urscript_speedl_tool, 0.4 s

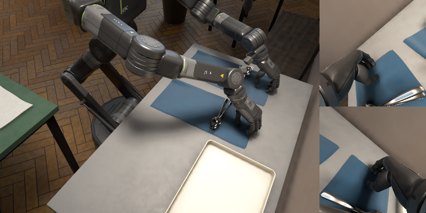R 336 751 569, 0 100 0, 85 -1 -53, 30, tips 15 23 124, 21 68 125, 4 67 125, -13 67 122, -28 70 109. L 459 751 765, 1 100 0, -85 1 53, 28, tips 15 -24 124, 21 -68 125, 4 -67 125, -12 -67 122, -27 -69 109. Base. Camera 767, 1 75 66, 100 -1 0

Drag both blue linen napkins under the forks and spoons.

speedl(in_tool([0.000, 0.000, 0.000, 0.00, 0.00, 0.00]), a=5) # right
rq_move(211) # right
set_thumb([-0.001, 0.012, 0.001]) # right
set_index([0.000, -0.014, 0.000]) # right
set_middle([0.000, -0.016, 0.000]) # right
set_ring([0.000, -0.015, 0.000]) # right
set_little([0.000, -0.020, 0.000]) # right
speedl(in_tool([0.000, 0.000, 0.000, 0.00, 0.00, 0.00]), a=5) # left
rq_move(215) # left
set_thumb([-0.001, -0.013, 0.001]) # left
set_index([0.000, 0.010, 0.000]) # left
set_middle([0.000, 0.016, 0.000]) # left
set_ring([0.000, 0.015, 0.000]) # left
set_little([0.000, 0.015, 0.000]) # left
set_base([0.000, 0.000, 0.000])
